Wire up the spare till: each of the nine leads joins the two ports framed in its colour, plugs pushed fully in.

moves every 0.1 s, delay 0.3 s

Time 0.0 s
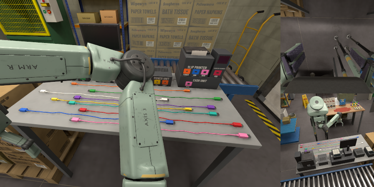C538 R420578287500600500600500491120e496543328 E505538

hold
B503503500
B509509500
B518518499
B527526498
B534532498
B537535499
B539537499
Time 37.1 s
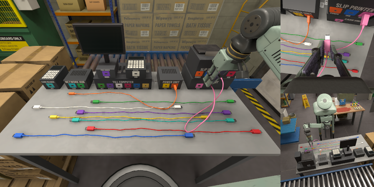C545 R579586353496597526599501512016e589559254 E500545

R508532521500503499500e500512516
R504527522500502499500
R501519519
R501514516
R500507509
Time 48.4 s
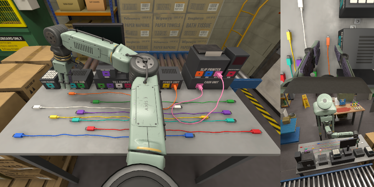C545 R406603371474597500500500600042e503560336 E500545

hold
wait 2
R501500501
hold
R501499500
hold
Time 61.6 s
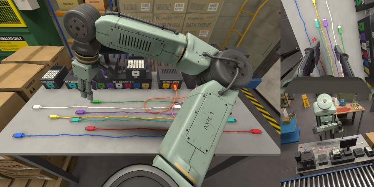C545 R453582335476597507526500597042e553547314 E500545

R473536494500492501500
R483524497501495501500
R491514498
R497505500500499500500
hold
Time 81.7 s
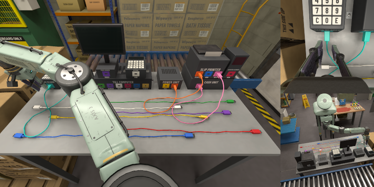C545 R369606368499596527600501501026e454559322 E500545

R544497495499474500500e561498518
R545499495499473500500e560502514
R545501496499472499500e557505509
R545501496499472499500e557506505
R545501496499473500500
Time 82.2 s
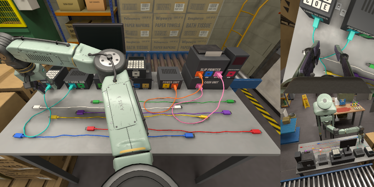C545 R384603362491596526594500533042e482555332 E500545

R545501497499473500500
R545502497499472499500
R545502497500472499500e546513494
R544501496500473499500e545512491
R544501496499473499500e541515490
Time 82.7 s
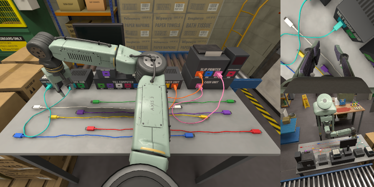C545 R411603359479596517563500578042e512559335 E500545

R541501497499475500500e534514490
R537501497499478500500
R527501498499484499500
R517501499500489499500
R508501499
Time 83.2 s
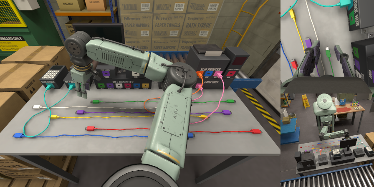C545 R433604357474596506522500598042e535567330 E500545

hold
hold
R500500501500500500500
hold
R500501500500500500485
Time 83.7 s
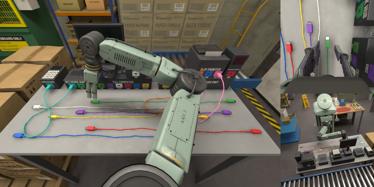C545 R443604356474597500500500600042e541570328 E500545

R501509500
R502518501
R503522501500499500500
R502522501e506511498
R502520500e505509498
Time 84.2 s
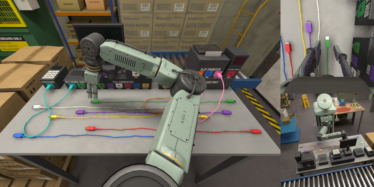C545 R444607356474597500500500600034e542571328 E500545

R501515500e502506499
R500513500
R500511500500500500473
R500506500
hold
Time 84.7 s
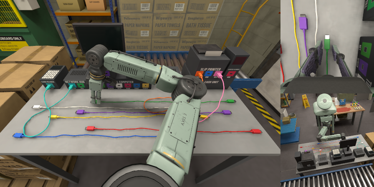C545 R444617357474597500499500600027e544576327 E500545

R500500500
hold
hold
hold
hold
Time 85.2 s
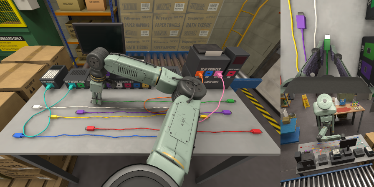C545 R444619357474597500499500600017e544578327 E500545

R500498500
R499490500
R496479500
R487472498500502501500
R476467496500503503500e483481507
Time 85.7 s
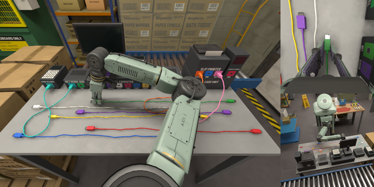C545 R444618357474597500499500600016e544578327 E500545

R462464495500504504500e474478510
R453462494500505505500e464478512
R447461492500505506500e461479511
R448463492501505506500e461480508
R446463493501505507500e458479506
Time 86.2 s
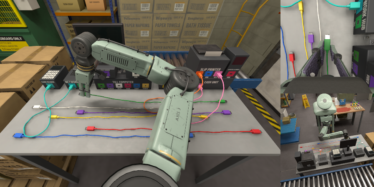C545 R431602355470595501504500600016e536570331 E500545

R446464493501506507500e458479503
R446463492501506507500e458478500
R447464492502505506500e456481498
R446463493502505506500e455481495
R446465493502506507500e456479491
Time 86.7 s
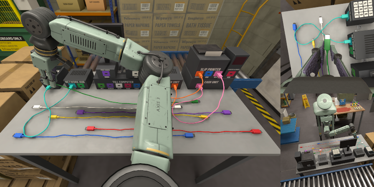C545 R403581351460592505514501599016e513558335 E500545

R446464493502506507500
R446463493502506506500e447491487
R447464493502506506500
R448466494502506506500e447494479
R453468495503505506500e451492476
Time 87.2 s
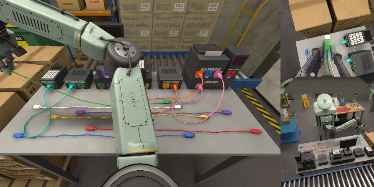C545 R376563347452587511523500597016e487546330 E500545

R463475496502505505500
R478486499502507503500e476495484
R495499502501509500500e490503495
R513515505499513498500
R528527507498516496500
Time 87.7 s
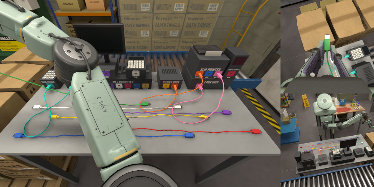C545 R349545343445582519533501594016e460542319 E500545

R540535509497520495500
R547541509495523494500
R550542509494525493500e532510517
R552541508493526493500e531506513
R553541508493527494500e533505511
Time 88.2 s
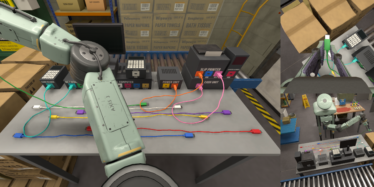C545 R361557346457585532560500580016e466546324 E500545

R552542508492526495500e531509511
R551543508492525495500e530514511
R549545509492525496500e529517510
R545546510492523497500e529521509
R542547512492522498500e531514506
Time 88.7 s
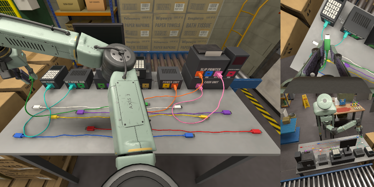C545 R389579350482592536590501543016e484551332 E500545

R532541514494517499500e525507503
R525535518496512499500e520507502
R514528520497507499500
R508523523499504500500
R503517520
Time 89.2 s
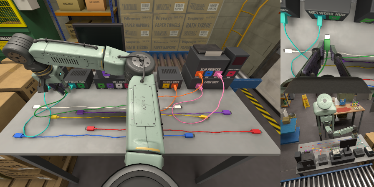C545 R410603357498596528600501506016e500559336 E500545

R501512516
R500506509500500500500
hold
hold
hold
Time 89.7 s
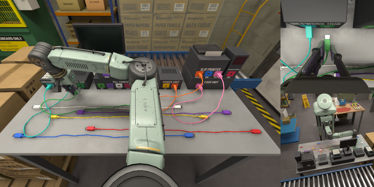C545 R414613367500597526600500500016e502565337 E500545

hold
R500500504
R499499509
R499500510
R500500508
R500500507
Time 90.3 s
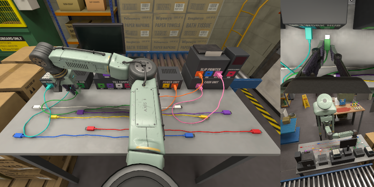C545 R414613368500597526600500500016e502565337 E500545

R500499507
R500500507
R500500508501500500500
R500500511502500500500e500496499
R500500513503500500500
